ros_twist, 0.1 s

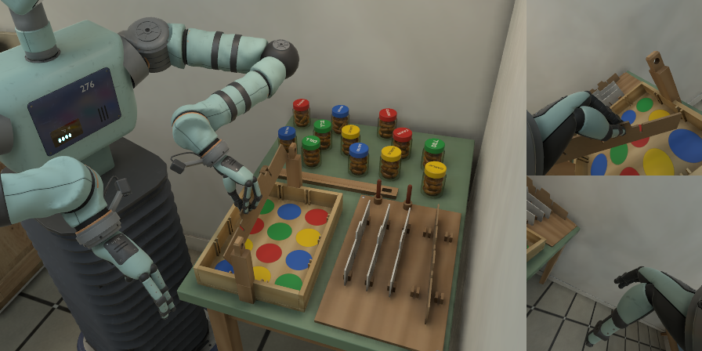R 508 -170 1038, -1 0 -100, 100 0 -1, 81, tips 13 -10 103, 18 89 104, 3 90 105. L 429 124 953, 17 -12 -98, -93 -35 -12, 0, tips 12 -33 105, 17 -43 106, 4 -46 105. Base. Camera 993 -371 1624, -56 55 -62, 75 65 -9

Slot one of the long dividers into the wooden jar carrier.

right_twist: {linear: {x: 0.000, y: 0.000, z: 0.000}, angular: {x: 0.00, y: 0.00, z: 0.00}}
right_gripper: {position: 0.081}
right_thumb: {thumb_x: 0.000, thumb_y: 0.000, thumb_z: 0.000}
right_index: {index_x: 0.000, index_y: 0.000, index_z: 0.000}
right_middle: {middle_x: 0.000, middle_y: 0.000, middle_z: 0.000}
left_twist: {linear: {x: 0.004, y: 0.002, z: -0.003}, angular: {x: -0.21, y: 0.03, z: 0.13}}
left_gripper: {position: 0.000}
left_thumb: {thumb_x: 0.000, thumb_y: 0.000, thumb_z: 0.000}
left_index: {index_x: 0.000, index_y: 0.000, index_z: 0.000}
left_middle: {middle_x: 0.000, middle_y: 0.000, middle_z: 0.000}
cmd_vel: {linear: {x: 0.000, y: 0.000}, angular: {z: 0.00}}
